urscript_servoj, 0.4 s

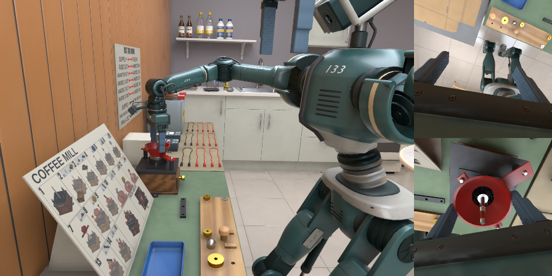R joints 98 46 -110 77 -81 78 12, 543 -316 920, 0 0 -100, 29 -96 0, 90. L joints 145 53 -104 101 -51 113 -128, 350 261 1249, 0 0 -100, 0 -100 0, 110. Torso joints 389. Base. Camera 533 688 1224, -16 -95 -26, -99 16 3
servoj([1.7159, 0.8070, -1.9260, 1.3452, -1.4127, 1.3532, 0.2050]) # right
rq_move(46) # right
servoj([2.5303, 0.9240, -1.8178, 1.7588, -0.8926, 1.9738, -2.2364]) # left
rq_move(0) # left
set_torso([0.389])
set_base([0.000, 0.000, 0.0000])

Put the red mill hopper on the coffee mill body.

servoj([1.7154, 0.8077, -1.9258, 1.3479, -1.4130, 1.3528, 0.2071]) # right
rq_move(21) # right
